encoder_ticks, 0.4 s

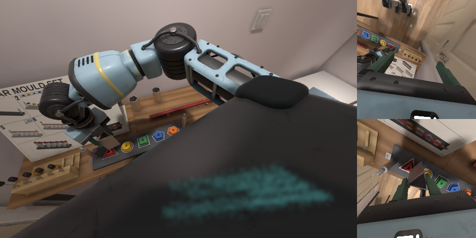R joints 109 -1 -104 79 -83 77 53, 448 71 118, -1 -1 -100, 43 -90 0, 44. L joints 11 127 41 114 -42 100 -136, 298 314 458, 0 0 -100, 0 100 0, 110. Torso joints 485. Base. Head -36 55. Camera 114 -42 547, 47 -33 -82, -58 -81 0
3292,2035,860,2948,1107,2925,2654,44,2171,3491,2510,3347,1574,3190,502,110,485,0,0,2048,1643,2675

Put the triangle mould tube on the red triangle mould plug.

3278,1975,857,2896,1106,2920,2772,35,2171,3491,2511,3347,1574,3189,502,110,485,0,0,2048,1645,2675
